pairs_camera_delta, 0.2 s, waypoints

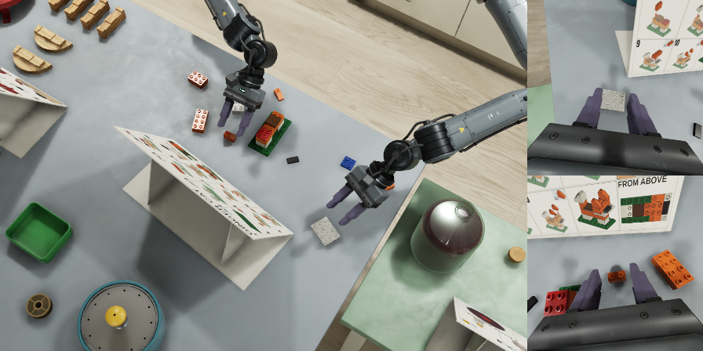R -85 -129 1677, -37 88 31, -86 -45 23, 48. L 181 89 1519, -64 65 40, -53 -76 38, 42. Camera 1484, 0 -45 -89

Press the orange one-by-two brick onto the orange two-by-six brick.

R: position x=-5 y=+13 z=+9 | L: position x=+0 y=+0 z=+0 rotation rx=+0.0 ry=-0.1 rz=-0.1
